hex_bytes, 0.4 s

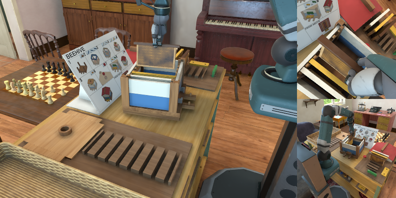R 28 322 909, -18 80 -57, 24 60 76, 0, tips 24 77 97, 22 118 118, 5 40 64. Base. Camera 611, 0 53 85, 100 0 0

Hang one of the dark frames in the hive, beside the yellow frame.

80C8D194F7F981181BFFF800800800800800800800800800800800800
